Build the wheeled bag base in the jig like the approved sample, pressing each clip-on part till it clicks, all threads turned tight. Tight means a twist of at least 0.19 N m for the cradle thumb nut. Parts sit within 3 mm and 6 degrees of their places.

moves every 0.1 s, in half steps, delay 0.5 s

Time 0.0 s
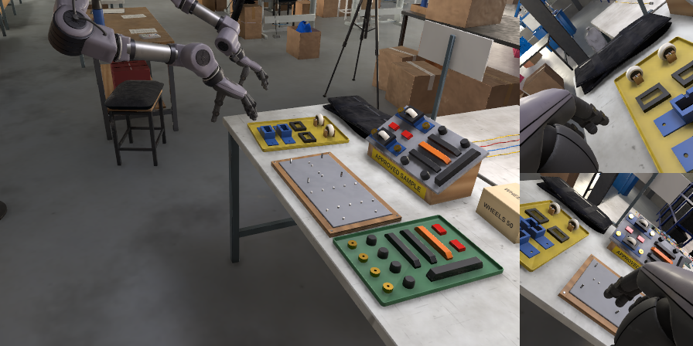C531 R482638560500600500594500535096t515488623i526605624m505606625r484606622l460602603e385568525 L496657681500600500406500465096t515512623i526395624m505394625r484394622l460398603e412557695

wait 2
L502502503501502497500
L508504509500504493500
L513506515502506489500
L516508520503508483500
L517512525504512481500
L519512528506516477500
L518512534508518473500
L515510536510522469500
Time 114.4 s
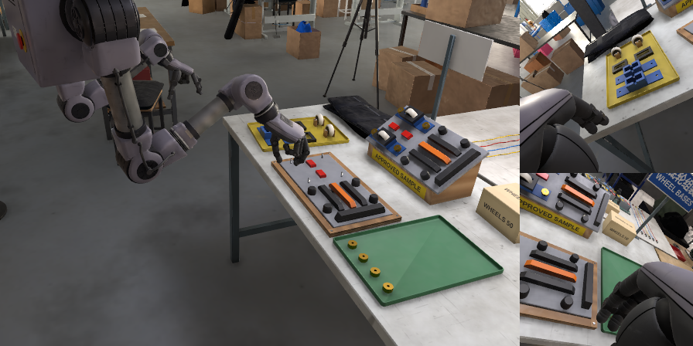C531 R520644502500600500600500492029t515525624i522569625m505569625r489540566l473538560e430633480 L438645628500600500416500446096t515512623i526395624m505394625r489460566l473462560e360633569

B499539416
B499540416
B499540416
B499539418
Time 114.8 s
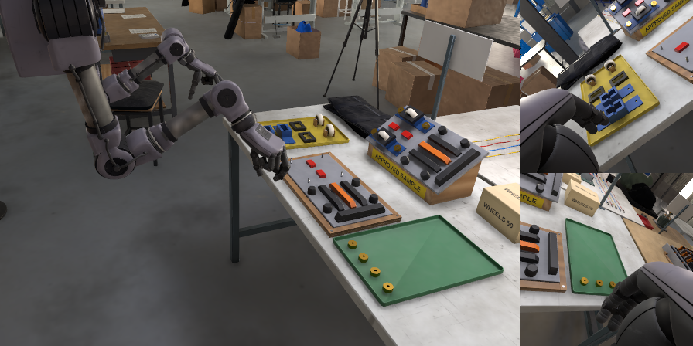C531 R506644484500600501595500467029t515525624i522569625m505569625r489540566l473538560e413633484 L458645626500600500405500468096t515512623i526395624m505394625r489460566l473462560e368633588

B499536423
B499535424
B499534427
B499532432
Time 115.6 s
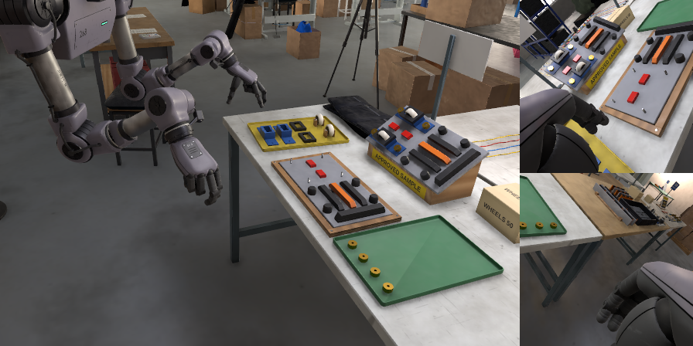C531 R468644459500600500568500426029t515525624i522569625m505569625r489540566l473538560e386633504 L493645607500600500401500517096t515512623i526395624m505394625r489460566l473462560e396633617

B498521455
B498518461
B499515467
B499513472
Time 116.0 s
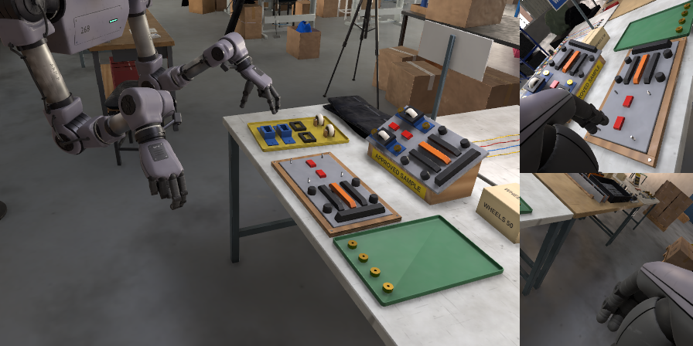C531 R451644455501600500553500415029t515525624i522569625m505569625r489540566l473538560e379633515 L503645596500600500407500536096t515512623i526395624m505394625r489460566l473462560e410633624

B499510479
B500507486
B500503493
hold
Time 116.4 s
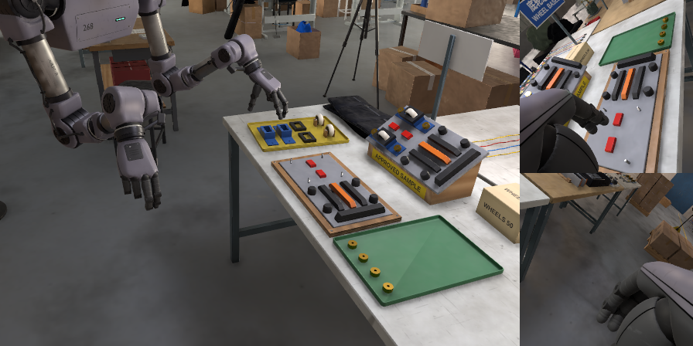C531 R439644455500600500541500409029t515525624i522569625m505569625r489540566l473538560e375633524 L509645588500600500412500547096t515512623i526395624m505394625r489460566l473462560e421633627

hold
hold
hold
hold
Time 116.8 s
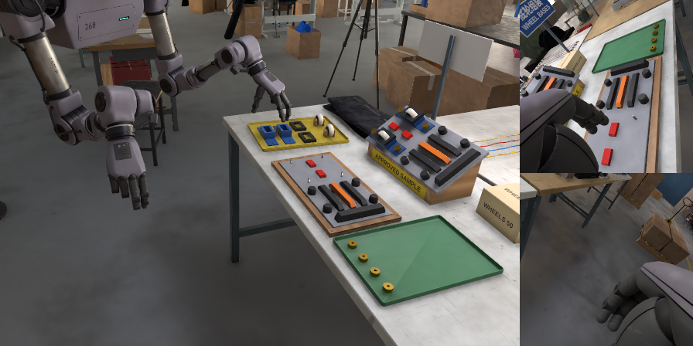C531 R433644455500600500536500407029t515525624i522569625m505569625r489540566l473538560e374633528 L511645583500600500415500552096t515512623i526395624m505394625r489460566l473462560e427633628

hold
L507506522500492500500t500497501i500503501m500503500
L513514549500484500500t500493501i499507501m500507500
L519520575500478500500t500490501i499510501m500510500
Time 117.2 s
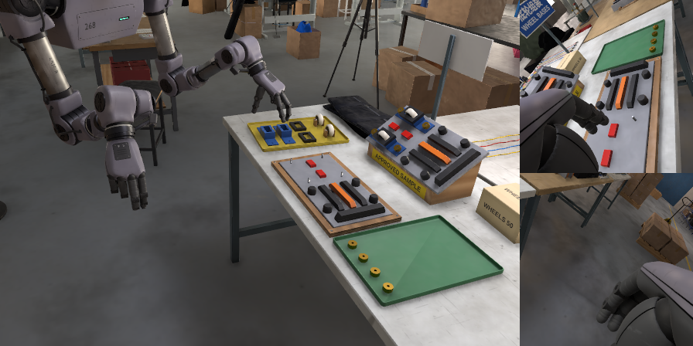C531 R433644455500600500536500407029t515525624i522569625m505569625r489540566l473538560e374633529 L511645583500600500415500553096t515512623i526395624m505394625r489460566l473462560e427633628

L523524586500474500500t500489501i499510500m500511500
L526526592500472500500t500490500i499510500m500511500
L526528592500470500500t500489500i499510500m500511500
L524530592500470500500t500489500i499511500m500511500
L524530590500472498500t500495500i500501500m500502500
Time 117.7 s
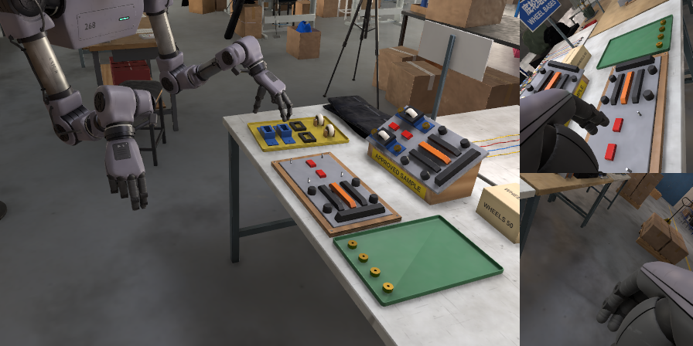C531 R433644454500600500536500407029t515525624i522569625m505569625r489540566l473538560e374633529 L513646588500600500412500547096t515510624i526398625m505397625r489460566l473462560e427632636

L524532592500470498500t501480499i499508500m500509499r500499498l500500498
L524532590500470500500t500499500i500501500m500502500r500499500l500501500
L524534588500470500500t500499500i500504500m500504500
L524538588500470500500t499505500r500500501l500500501
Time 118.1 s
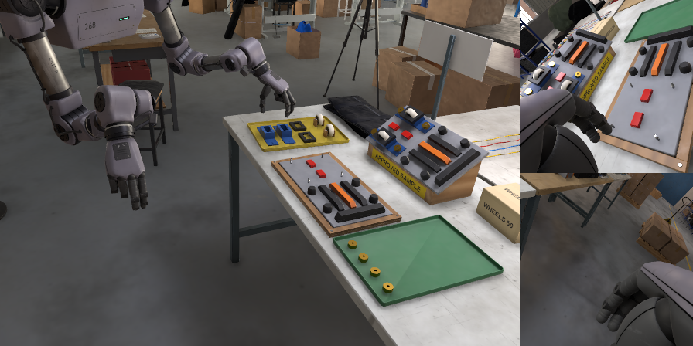C531 R433644455500600500536500407029t515525624i522569625m505569625r489540566l473538560e374633529 L518652608500600500404500528070t515496625i524411626m505410625r489460566l473462560e430621662

L523544586500470500500
L523548582500470500500
L520552569502474498500
L515552553502478498500
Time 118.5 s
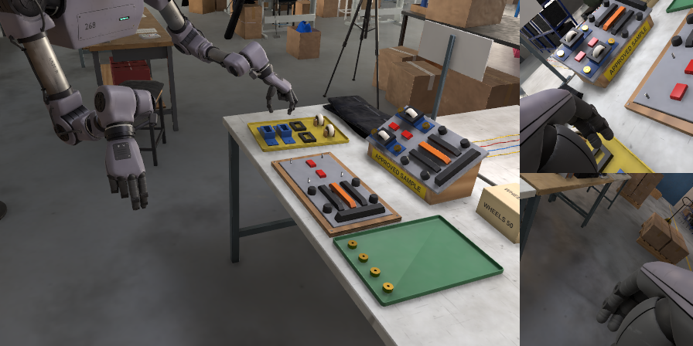C531 R433644455500600500536500407029t515525624i522569625m505569625r489540566l473538560e374633529 L523659627500600500400500507047t516481624i524419626m505419625r489459565l473462559e433607680

L506548528500486500500
L501536508
L500518498
hold
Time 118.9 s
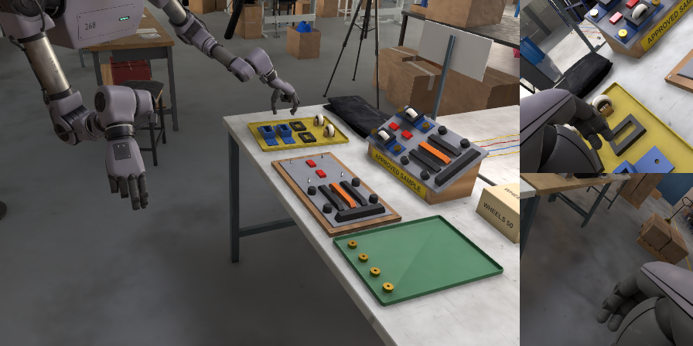C531 R433644455500600500536500407029t515525624i522569625m505569625r489540566l473538560e374633529 L528668646499600499401499484052t515486624i524419626m505419625r489459566l473462560e435601684

hold
L500500500
hold
L500510500
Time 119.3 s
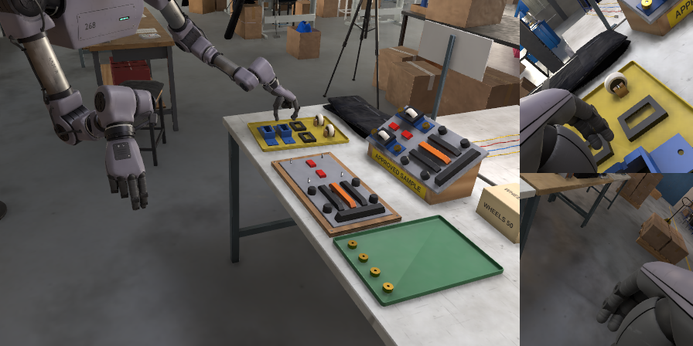C531 R433644455500600500536500407029t515525624i522569625m505569625r489540566l473538560e374633529 L530678653500600499403500474052t515486624i524419626m505419625r489459566l473462560e433608679

L498528502
L498542502
L498544500
L500536500t500496500i500503500m500503500
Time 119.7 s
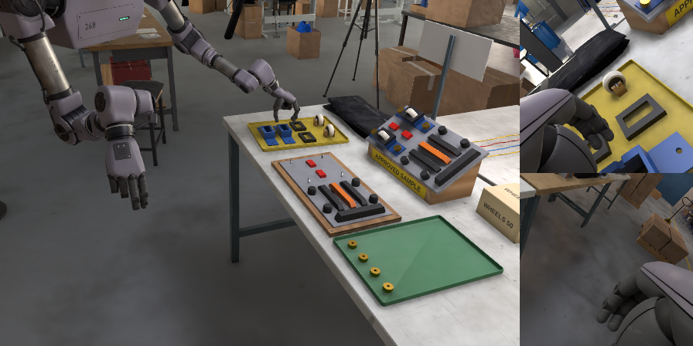C531 R433644455500600500536500407029t515525624i522569625m505569625r489540566l473538560e374633529 L530678653500600500403500474052t515486624i524419626m505419625r489459566l473462560e433608678

L500524500t500495500i500505500m500505500
L500514500t500495500i500505500m500505500
L500506500t500496500i499506500m500505500
Lt500496500i499506500m500505500
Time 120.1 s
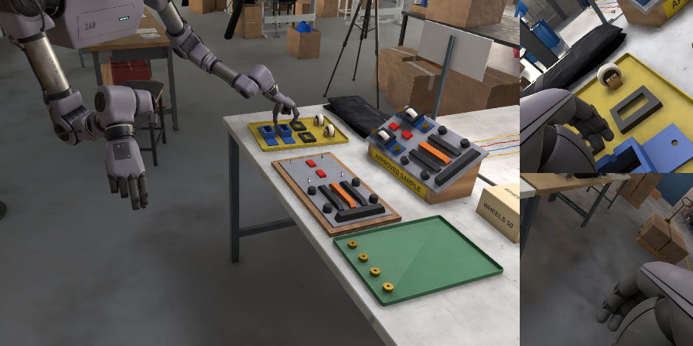C531 R433644455500600500536500407029t515525624i522569625m505569625r489540566l473538560e374633529 L529685653500600500403500474052t515486624i524419626m505419625r489459566l473462560e431612675

Lt500501500i500503500m500500501
Lt501493499i500504499m500502499r500500499l500500499
Lt501485497i499507498m500506498r500500497l500500497
Lt502478495i499510498m500509497
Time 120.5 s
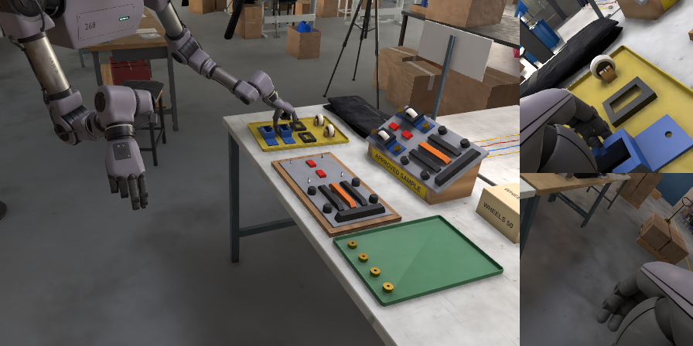C531 R433644455500600500536500407029t515525624i522569625m505569625r489540566l473538560e374633529 L529690653500600500403500474043t515482624i523424626m505424625r489459566l473462560e431616670

Lt502480496i499510498r500500497
L500496500t502479496i499512498m500510498r500500497l500500498
L500486500l500500498
L502472496m500510497r500500497l500500498
L506456472500498500500t502480495r500500497l500500498
L506448444
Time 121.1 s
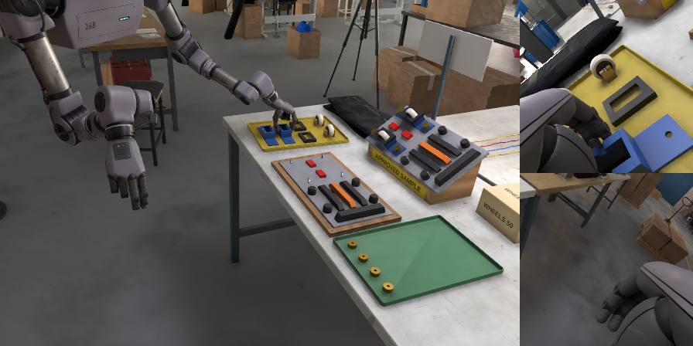C531 R433644455500600500536500407029t515525624i522569625m505569625r489540566l473538560e374633529 L529690653500600500403500474039t515480624i523426625m505426625r489459564l473462557e431616670

L507452416500498500500t502479495r500499497l500499498
L510462402500496500500
L511470394500496500500
L511476392r500499499l500499498
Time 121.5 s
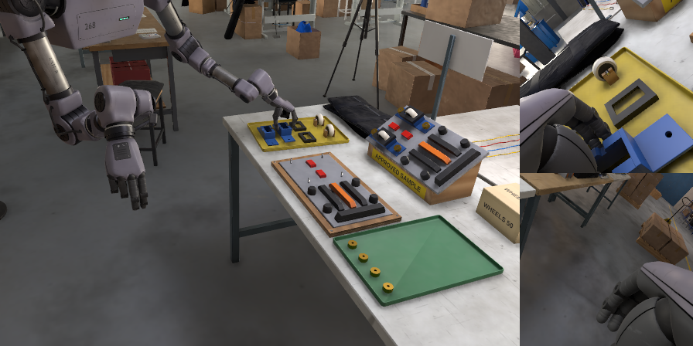C531 R433644455500600500536500407029t515525624i522569625m505569625r489540566l473538560e374633529 L529687653500600500403500474038t515480625i523427626m505426625r489459561l473462555e431614672

L511482394500498500500
L511484394500496500500
L511486394
L511490392500496500500
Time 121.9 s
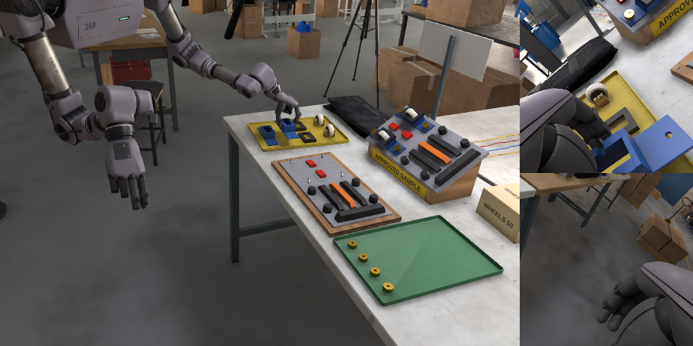C531 R433644455500600500535500407029t515525624i522569625m505569625r489540566l473538560e374633529 L531677637500600500404500472038t515480624i523427626m505427625r488459557l473462553e432620664

L509492394
L509494394500498500500
L511500394500498500500
L511506394500496500500
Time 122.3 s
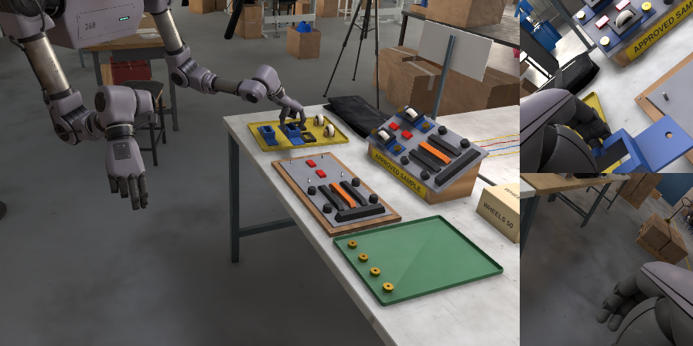C531 R433644455500600500535500407029t515525624i522569625m505569625r489540566l473538560e374633529 L534673614500600500405500470038t515480624i523427626m505427625r488458556l472461551e434630639

L510518408
L507530426500498500500
L503532460
L501528488
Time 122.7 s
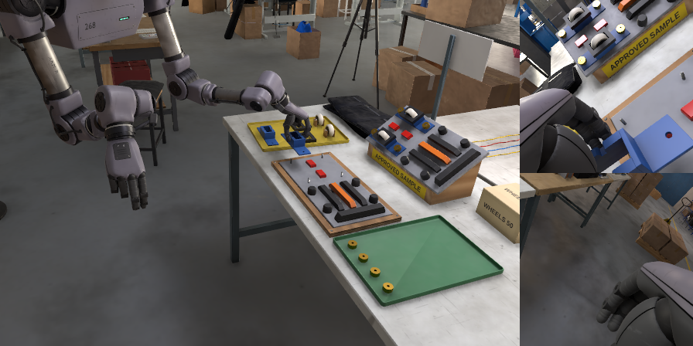C531 R433644455500600500535500407029t515525624i522569625m505569625r489540566l473538560e374633529 L536671591500600500405500467038t515480624i523427626m505427625r488458556l472461551e437631614

L500518502
hold
hold
hold
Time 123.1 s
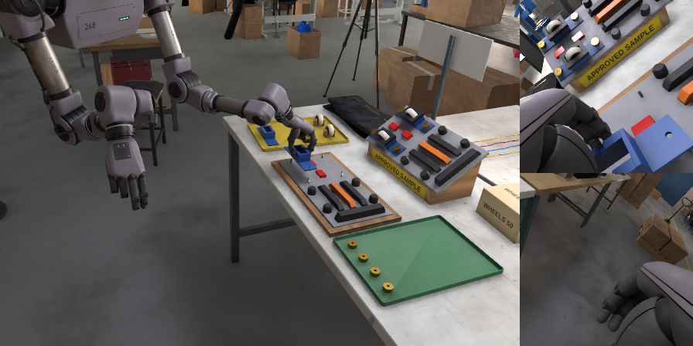C531 R433644454500600500535500407029t515525624i522569625m505569625r489540566l473538560e374633529 L538674571500600501406500465038t515480624i523427626m505427625r488458556l472461551e441627596

hold
L500502502496500500500
L500508502494498502500
L500510502
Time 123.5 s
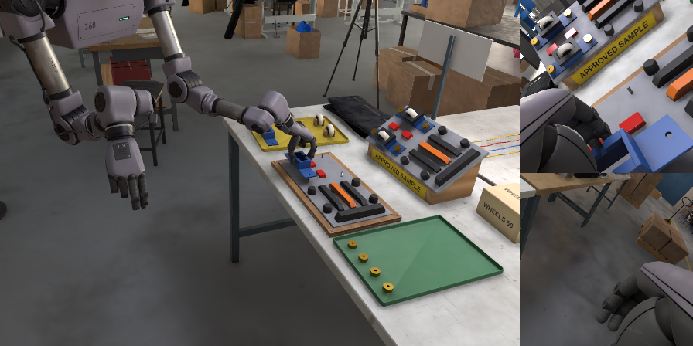C531 R433644455500600500536500407029t515525624i522569625m505569625r489540566l473538560e374633529 L538678569500600500406500465038t515480624i523427626m505427625r488458556l472461551e441627595

L502510500
L500510500
L500510500
L500512500
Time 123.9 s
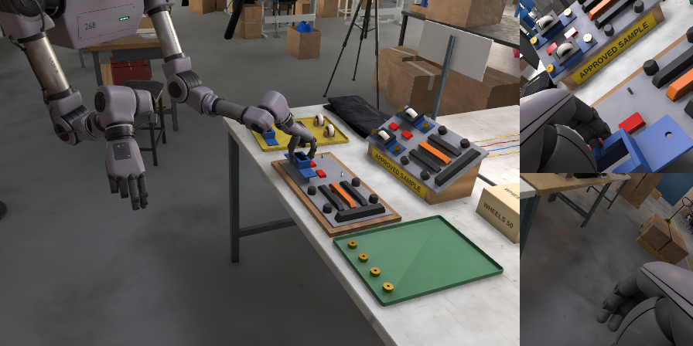C531 R433644455500600500536500407029t515525624i522569625m505569625r489540566l473538560e374633529 L538679569500600499406499465038t515480624i523427626m505427625r488458556l472461551e441627596

L500512500
L500510500
L500510500
L500512500
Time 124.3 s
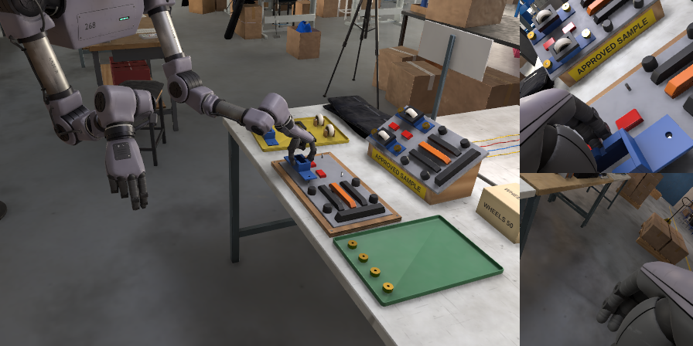C531 R433644455500600500536500407029t515525624i522569625m505569625r489540566l473538560e374633529 L538681570499600498407498464038t515480624i523427626m505427625r488458556l472461551e441627596

L500512500
L500510500
L500512500
L498512500
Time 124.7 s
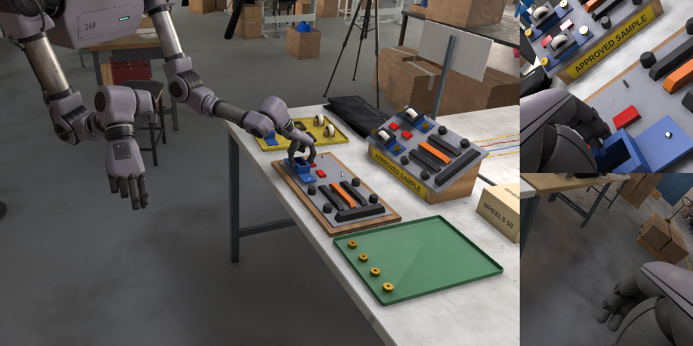C531 R433644455500600500536500407029t515525624i522569625m505569625r489540566l473538560e374633529 L538683570499600498407499464038t515480624i523427626m505427625r488458556l472461551e441627596

L500500500
hold
hold
hold
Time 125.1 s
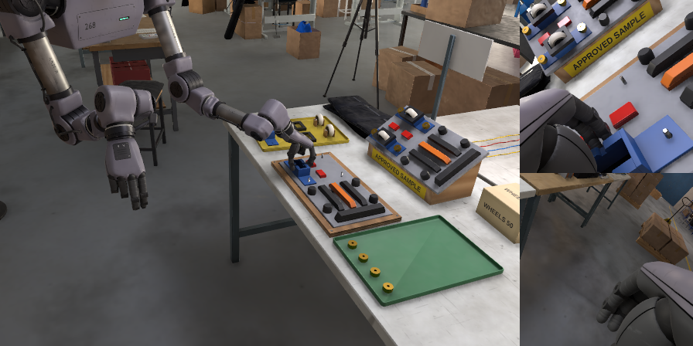C531 R433644455500600500536500407029t515525624i522569625m505569625r489540566l473538560e374633529 L538686570499600498407499464038t515481624i523427626m505427625r488458556l472461551e442627596

hold
Lt502483496i499509498m500507498l500499500
L500504500t501493499i500503499m500503499
Lt500501500i500499500m500499500l500501500
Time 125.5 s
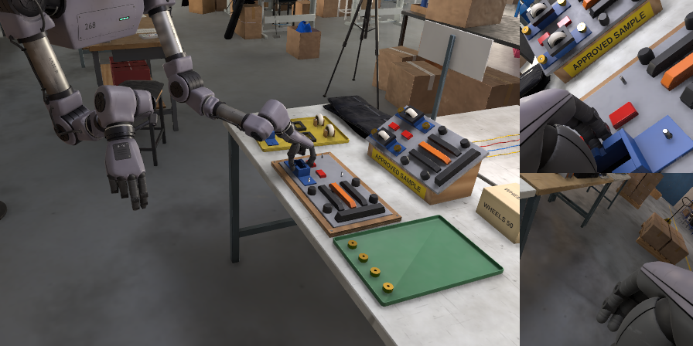C531 R433644455500600500536500407029t515525624i522569625m505569625r489540566l473538560e374633529 L538686570499600498407499464038t514481624i523427626m505427625r488458556l472461551e442627596

Ll500501500
Li500499500m500499500
L498500500t500501500i500499500m500499500
L498488500t500502500i500497500m500497500
L498472502t500506500i501493500m500493500r500501502l500500502
L497448510t501504500i501494500m500494500r500501505l500501505
L494430524500502500500t501502500i500497500m500497501r500503506
L487430547502504500500r500502506l500501505
L478440569502504500500r500501505l500501504
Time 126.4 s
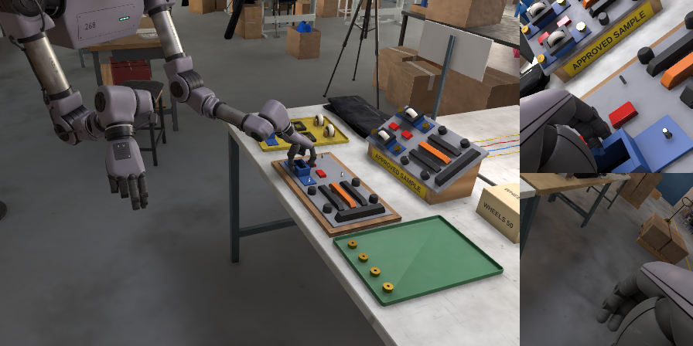C531 R433644455500600500536500407029t515525624i522569625m505569625r489540566l473538560e374633529 L538686570499600498407499464042t514483624i523425625m505425625r488458556l472461551e442627596

L473460582
L472474590502502500500
L472486594502504500500r500500501
L470494596
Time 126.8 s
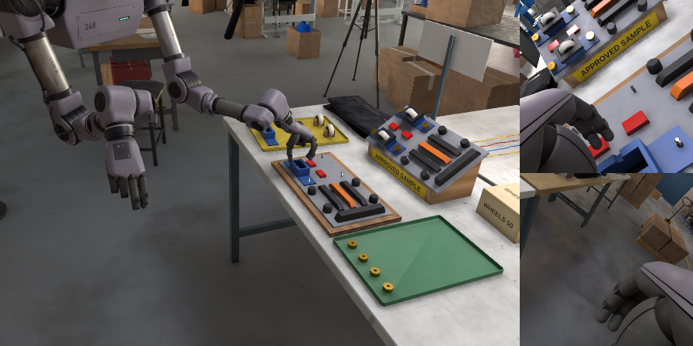C531 R433644454500600500536500407029t515525624i522569625m505569625r489540566l473538560e374633529 L538676572500600497406499465053t515487624i524419625m505419625r489459560l473462555e440628598

L468500596500502500500
L470502594500502500500
L470504596502504500500
L470506594
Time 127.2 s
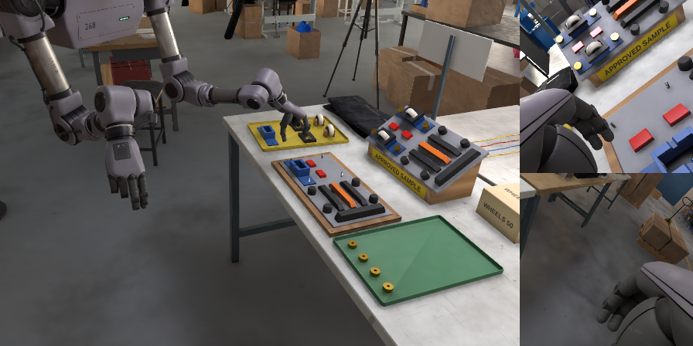C531 R433644455500600500536500407029t515525624i522569625m505569625r489540566l473538560e374633529 L532666589500600498406499467052t515487624i523420626m505420626r489460565l473463559e434632612

L470510594500502500500
L472514594500504500500
L470518596
L470524592502502500500
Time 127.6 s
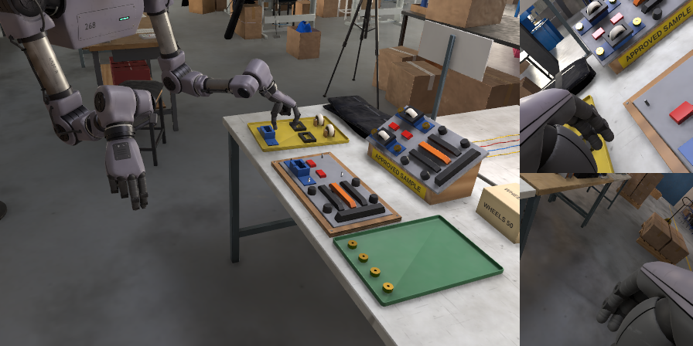C531 R433644455500600500536500407029t515525624i522569625m505569625r489540566l473538560e374633529 L525665610500600499405500469052t515487624i523420626m505420626r489460566l473463559e428631637

L475534577500502500500
L482542559500502500500
L490538531
L495530510
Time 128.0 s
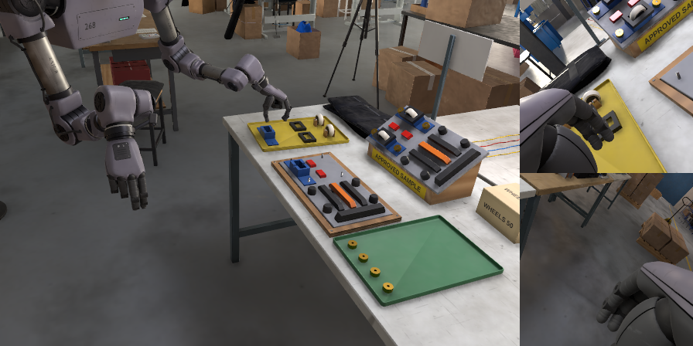C531 R433644455500600500536500407029t515525624i522569625m505569625r489540566l473538560e374633529 L518668630500600499404500472052t515487624i523420626m505420626r489460566l473463559e424619667

L500514500
hold
hold
hold
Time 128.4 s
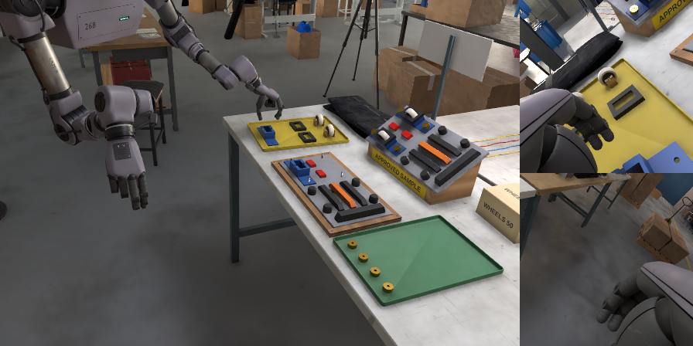C531 R433644455500600500536500407029t515525624i522569625m505569625r489540566l473538560e374633529 L513674647500600500404500473052t515487624i523420626m505420626r489460566l473463559e423604685

L500520498
L502540498
L500546496
L500540500t500498500i500502500m500502500
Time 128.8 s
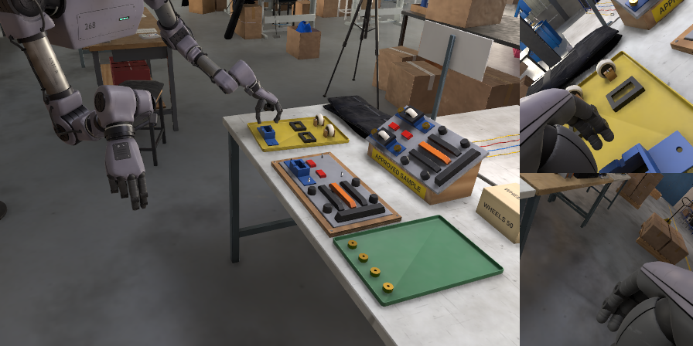C531 R433644455500600500536500407029t515525624i522569625m505569625r489540566l473538560e374633529 L512678649500600500404500473052t515487624i523420626m505420626r489460566l473463559e421605683

L500530502t500495500i500505500m500506500
L500520500
Lt500495500i499505500m500506500
L500502500t500496500i499506500m500506500
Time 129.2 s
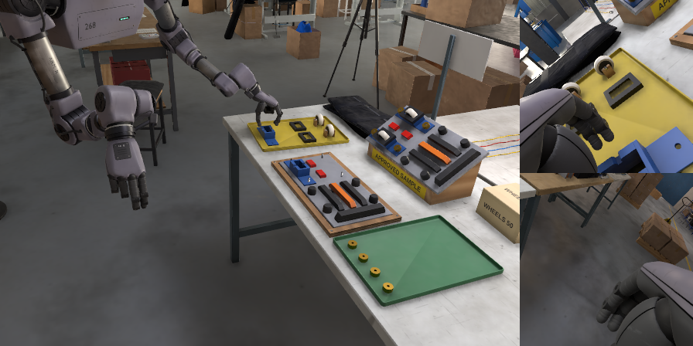C531 R433644455500600500536500407029t515525624i522569625m505569625r489540566l473538560e374633529 L512682648500600500404500473052t515487624i523420626m505420626r489460566l473463559e419609680

Lt500501500m500500499
Lt500497500i500502500m500502499
Lt501488498i500504499m500505498r500499498l500499499
Lt502480496i499507498m500509498r500500497l500500497
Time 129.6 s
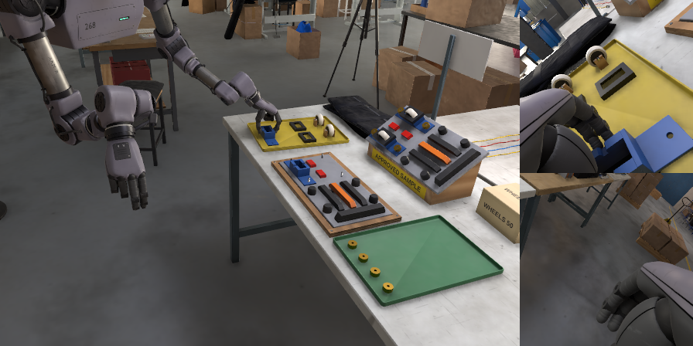C531 R433644455500600500536500407029t515525624i522569625m505569625r489540566l473538560e374633529 L512689648500600500404500473044t515484624i523424626m505424626r489460566l473463559e418614674

L500498500t502478495i499509497m500510497
L500486500i499511498m500511497r500500497l500500498
L504472496r500500497l500500498
L520458475l500500498
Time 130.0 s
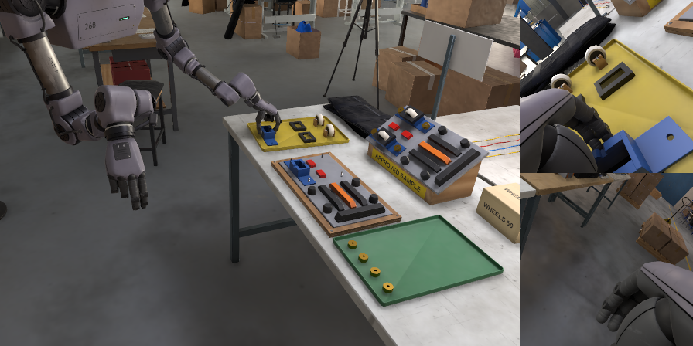C531 R433644455500600500536500407029t515525624i522569625m505569625r489540566l473538560e374633529 L512690648500600500404500473042t515484625i523427626m505426625r489460566l473463559e418614674

L539450450500498500500m500511497r500500497l500500498
L555454431
L563462420500498500500r500499497l500499498
L566472414500496500500
